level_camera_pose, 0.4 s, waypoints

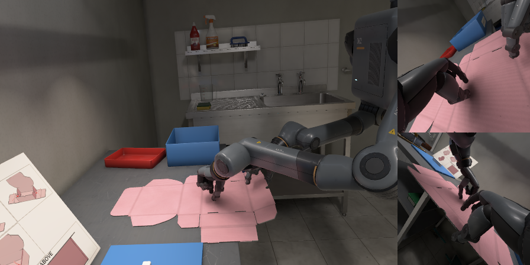R 160 440 1007, -37 92 -15, -84 -40 -35, 42, tips 18 4 123, 27 81 125, 6 44 75, -13 40 67. L 10 446 944, -13 96 23, 44 27 -86, 6, tips 17 -32 123, 25 -65 125, 6 -43 75, -13 -41 67. Base. Camera 469, -2 25 97, 100 7 0
R540610502463592485416460465042t500500500i500500500m500500500r500500500 L502611486487596523544527414006t500500500i500500500m500500500r500500500 B500500500

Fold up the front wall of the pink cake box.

R531600502472596491410471468023t498513500i500501500m500500501r500500501 L503616485489597523544525414033t501527502
